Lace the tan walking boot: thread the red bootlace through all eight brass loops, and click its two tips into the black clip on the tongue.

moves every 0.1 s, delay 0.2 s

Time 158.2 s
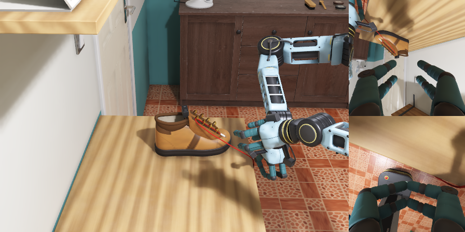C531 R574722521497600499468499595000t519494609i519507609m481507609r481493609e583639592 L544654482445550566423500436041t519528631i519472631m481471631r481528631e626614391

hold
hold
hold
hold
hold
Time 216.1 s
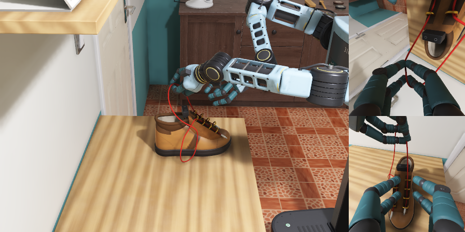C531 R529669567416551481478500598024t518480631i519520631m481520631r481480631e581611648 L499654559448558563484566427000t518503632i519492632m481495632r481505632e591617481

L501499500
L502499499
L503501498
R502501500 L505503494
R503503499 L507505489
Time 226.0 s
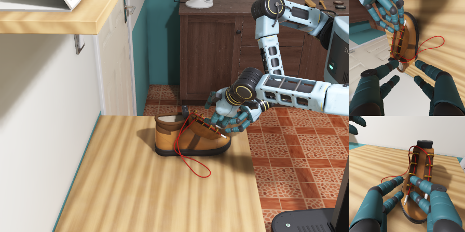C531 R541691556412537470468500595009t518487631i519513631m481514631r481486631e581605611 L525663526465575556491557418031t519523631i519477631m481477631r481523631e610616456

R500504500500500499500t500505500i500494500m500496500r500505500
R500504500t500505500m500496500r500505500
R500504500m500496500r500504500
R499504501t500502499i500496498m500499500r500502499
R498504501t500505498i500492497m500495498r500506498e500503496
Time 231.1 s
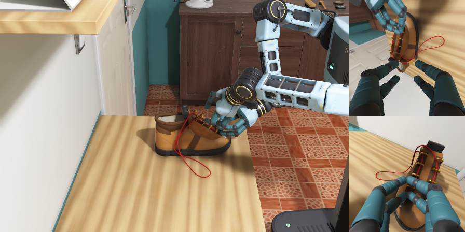C531 R538695555412537471460476589000t518493630i519506630m481507630r481494630e582607607 L525663526465575556491557418031t519523631i519477631m481477631r481523631e610616456

R496498501
R495497501
hold
R497498501
R498499501
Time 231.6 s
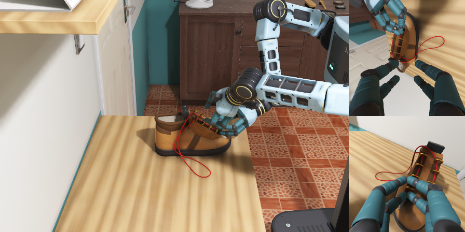C531 R537694555412538471460476588000t518493630i519507630m481507630r481494630e582606607 L525663526465575556491557418031t519523631i519477631m481477631r481523631e610616456

Ri500496499
Rr500503499
hold
hold
hold
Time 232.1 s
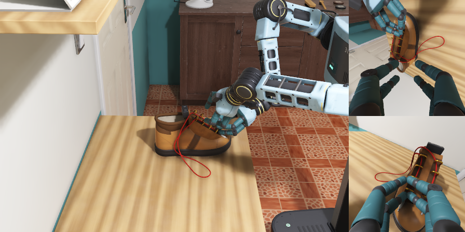C531 R536694555412538471460476588000t518493630i519506631m481507630r481494630e582606607 L525663526465575556491557418031t519523631i519477631m481477631r481523631e610616456

R500499501
R501498501
R504497502
R507495502i500497498r500503499 L500500502501499500500t500495500i500505500m500505500r500496500
R511494504t500498500i500501499m500502500r500499500 L498503504504497499500t500491500
R513493505t500492501i500508501m500507501r500492501 L496507506507495498500t500496500i500505500m500505500r500496500
R513493506t500488501i500512501m500511501r500488501 L492512508512493497500t500496500i500505500m500505500r500496500
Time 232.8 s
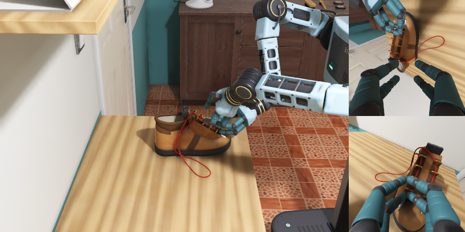C531 R537693555412538471460476589000t518493630i519506631m481507630r481494630e582605608 L525663526465575557491557419029t519523631i519477631m481477631r481523631e610616456

R511494505i500511501m500509501 L490516510515491496500t500497500i500505500m500505500r500496500
R508496504t500495500i500506500 L488518511518489496500r500496500
Rt500499500m500501500r500498500 L488519512518489496500i500502499m500503499r500498499
Rt500501500 L488518512519489496500t500494498i500509497m500509497r500491497
Ri500499500r500501500 L488518512519489496500t500499499i500503499m500503499r500498499
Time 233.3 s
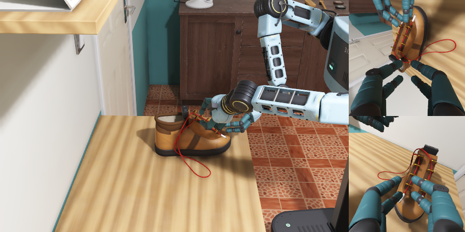C531 R541691557412538471460476589019t518482631i519517631m481517631r481483631e583603609 L522667529463567564501569428014t519515631i519484631m481484631r481517631e608621457

Rt500501500 L488518512519489495500t500496499i500507498m500507498r500493499
Rt500501500m500499500 L489519512518488495500t500503502i500496502m500496502r500502502
L489519512518488496500
L489518512518489496500t500503501
Rt500501500i500499500m500499500r500501500 L489517510517490496500
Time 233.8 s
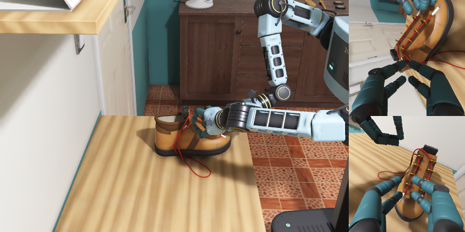C531 R542691557412538471460476589018t518483631i519517631m481517631r481483631e583603609 L515676535456549575519587454004t519511630i519491629m481491629r481510629e606632459

L491514509515491497500
L494510506510493498500r500501500
L498505504
L500501503502498500500
hold
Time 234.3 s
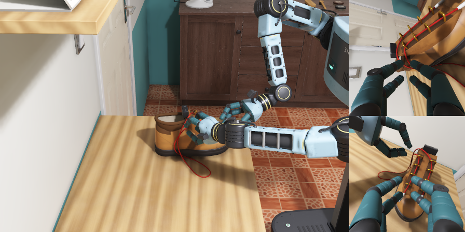C531 R542691557412538471460476589016t518484631i519516631m481516631r481484631e583603609 L510683539447535578530593479012t519514631i519486631m481486631r481513631e605644461

hold
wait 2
L500500503
L498501505
L496502509
L494503511
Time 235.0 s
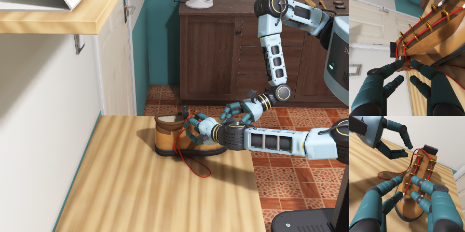C531 R542691557412538471460476589016t518484631i519516631m481516631r481484631e583603609 L510684540446533577530593481012t519514631i519486631m481486631r481514631e605645462

L494503512501501500500
L495502511
L497501509
L499500505500500501500
hold
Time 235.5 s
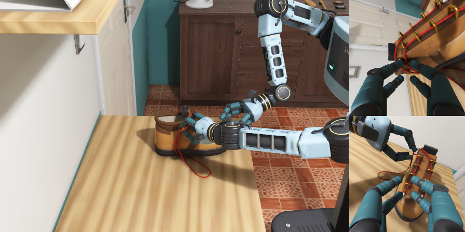C531 R542691557412538471460476589016t518484631i519516631m481516631r481484631e583603609 L508685544447533578530593481012t519514631i519486631m481486631r481514631e602647466

hold
hold
Lt500495500i500505500m500505500r500495500
hold
Lt500495500i500505500m500506500
Lt500495500i500505500m500506500r500495500
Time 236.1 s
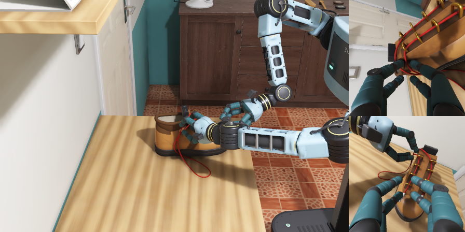C531 R542691557412538471460476589016t518484631i519516631m481516631r481484631e583603609 L507685545447532578530594482010t519513631i519487631m481487631r481513631e602648467

Lt500495500i500505500m500506500r500495500
Lt500494500i500506500m500506500r500495500
L500499502t500493499i500507499m500506499r500495500
Lt500498499i500502499m500506499r500494500
Lr500493499
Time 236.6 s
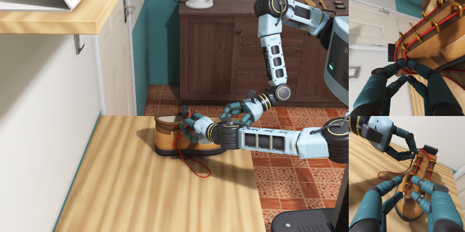C531 R542691557412538471460476589016t518484631i519516631m481516631r481484631e583603609 L507685545447532578530594482001t519508632i519491632m481494632r481508632e602648466

Lt500489495i500513494m500512494r500489494
Lt500484493i500521490m500520489r500481489
Lt500480490i500527485m500526484r500476485
hold
hold
hold
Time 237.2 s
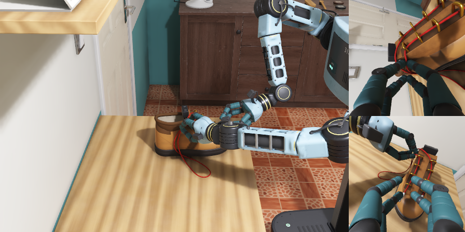C531 R542691557412538471460476589016t518484631i519516631m481516631r481484631e583603609 L507685545447532578530594482000t519507632i519492632m481495632r481506632e602648467

hold
hold
L501500500
L500499499
L500499498
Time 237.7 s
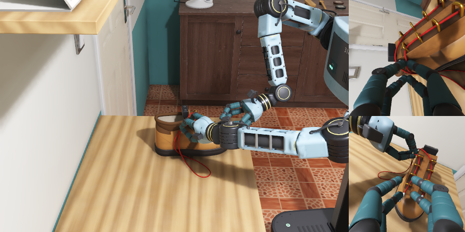C531 R542691557412538471460476589016t518484631i519516631m481516631r481484631e583603609 L507685545447532578530594482000t519507632i519492632m481496632r481506632e602648467

L499499497t500485493i500520490m500519489r500483490
L500500497t500489495i500515494m500513493r500488494
L500500498
hold
hold
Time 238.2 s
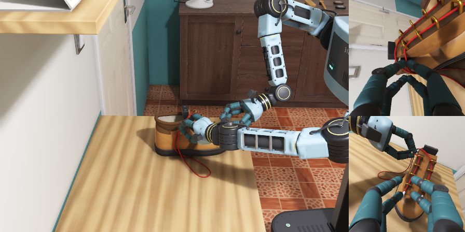C531 R542691557412538471460476589016t518484631i519516631m481516631r481484631e583603609 L506685544447532578530594481000t519507632i519491632m481496632r481506632e602648467

hold
hold
hold
L500499500
L500499499
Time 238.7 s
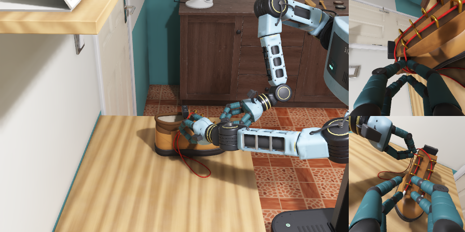C531 R542691557412538471460476589016t518484631i519516631m481516631r481484631e583603609 L506686543447532578530594482000t519507633i519491632m481495632r481506632e602648467

L499499497
L499500496
L498500496
L498500497
L498499497
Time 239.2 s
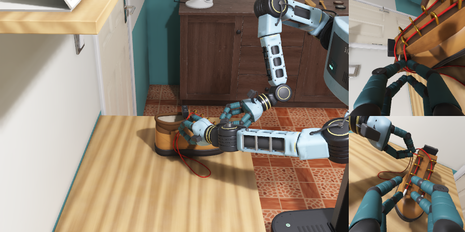C531 R542691557412538471460476589016t518484631i519516631m481516631r481484631e583603609 L505686542447532578530594482000t519507633i519491632m481495632r481506632e602648467

L499499497
Lt500493496i500510495m500508495r500492495
Lt500501498i500501497m500498498r500501498
Lt500506498i500495498m500492499r500507499
Lt500507499i500494499m500492500r500507500
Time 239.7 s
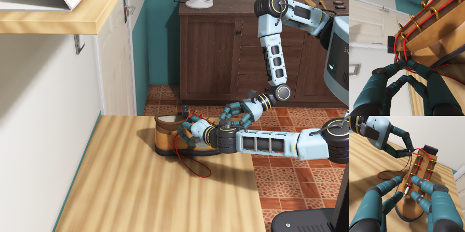C531 R542691557412538471460476589016t518484631i519516631m481516631r481484631e583603609 L504686541447532578530594482000t519508632i519491632m481495632r481507632e602649467

Lt500506500m500493500
Lt500502500
Li500499500
hold
hold
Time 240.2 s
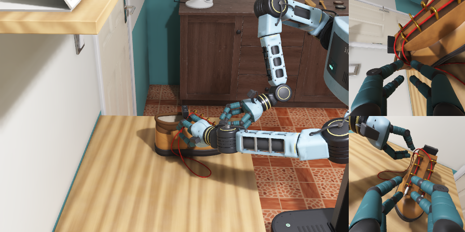C531 R542691557412538471460476589016t518484631i519516631m481516631r481484631e583603609 L504686541447532578530594482013t519514631i519486631m481486631r481514631e602649467

hold
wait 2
R500498501498501498500
R499496502496504496500
R496493503493507493500
R493490504490510491500
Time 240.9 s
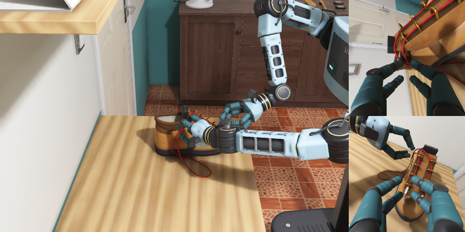C531 R542691557412538471460477589016t518484631i519516631m481516631r481484631e583603609 L505686541447532578530594482012t519514631i519486631m481486631r481514631e602649467

R492488505488513489500
R491487506487514488500
R491486506487514487500
R491486506486514487500
R491486505486514487500
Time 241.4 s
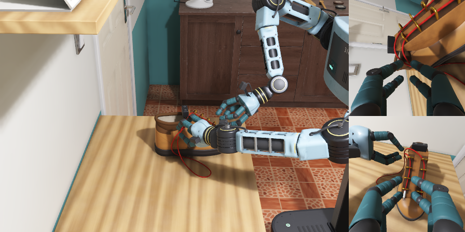C531 R538686559414547479475497597016t518484631i519516631m481516631r481484631e582600616 L504686541447532578530594482012t519514631i519486631m481486631r481514631e602649467

R490486505486514487500e501494519
R490486505487514487500
R490486506487514487500
R490486506487514487500
R490486508486514487500t500494500i500506500m500506500r500494500 L502499500t500502500i500498500m500498500r500503500
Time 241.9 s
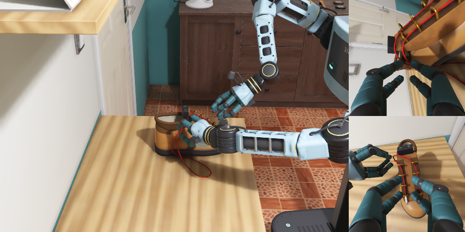C531 R534681561421559485496519598016t518484631i519516631m481516631r481484631e583597626 L504686541447532578530594482012t519514631i519486631m481486631r481514631e602648467

R489485509486514487500t500493500i500507500m500507500r500493500 L504498497
R489485510486514487500 L507496493m500498500
R488485510486514488500 L512493489498501499500r500501500
R488484511487514488500 L517491488497503499500
R488484511487515487500 L522490492493506497500
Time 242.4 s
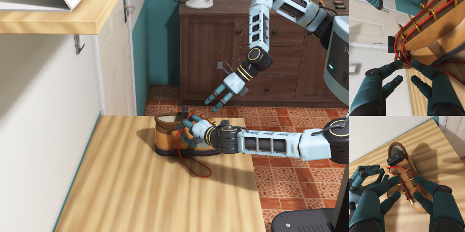C531 R529675565432572488525539589029t518477631i519522631m481522631r481478631e584596635 L506685539447532578530594481016t519516631i519484631m481484631r481517631e603648466

R488484511487515487500 L527489498490509496500
R488485511486514487500 L531489504486512494500
R487485512486514488500 L533489507484514493500
R488486511485513488500 L534489508483515493500
R489487510484512488500 L533490508483515492500
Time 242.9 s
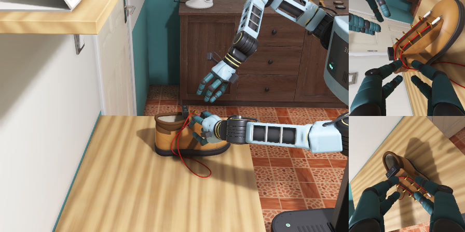C531 R524669569443581486549547573030t518477631i519523631m481523631r481477631e585598643 L515682537455543578531590468016t519516631i519484631m481484631r481517631e606639459

R490489507483511489500 L531494509483515492500
R490490505482510490500e501510514 L528498512483516492500
R490492504481510491500 L524503514483516493500
R490492504481509491500 L521507516483516493500
R491492504481509491500 L519510517483515493500
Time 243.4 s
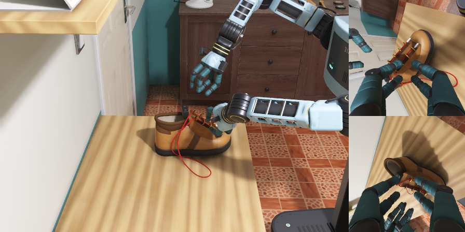C531 R519664572455585473571553547030t518477631i519523631m481523631r481477631e585602650 L530679540480568571529573438016t519516631i519484631m481483631r481517631e605625460

R491492505480509490500 L519511518483515492500
R492492504480509490500 L518510518483515492500
R492493503480509490500 L519510518483515493500
R493494502482508489500 L519510517483515493500
R493495500482507488500 L518511517483514494500
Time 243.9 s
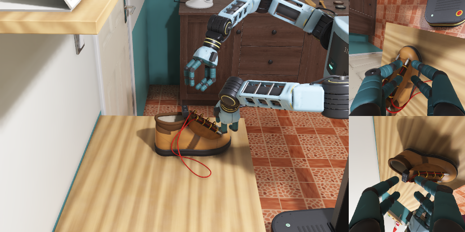C531 R515660573462580454583551520030t518477631i519523631m481523631r481477631e586608656 L539684547503585553519552417016t519516631i519484631m481483631r481517631e597619470

R494497498483506486500 L515512517483514493500
R495499496483506485500 L509514516484514494500
R495499496483506485500 L501515513486513494500
R495499496483506485500 L495516510488511495500
R495499496483506485500 L494512507491507497500
